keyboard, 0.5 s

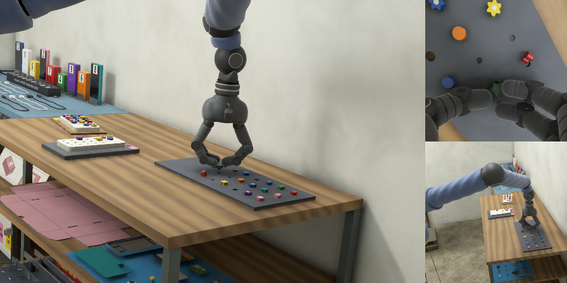R 53 401 1511, -1 100 0, -100 -1 -2, 7, tips 0 -17 159, 15 16 160, -15 9 159. Base. Camera 429, 2 22 97, 100 -9 0

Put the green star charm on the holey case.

> a63 r31 w16 q3 x3
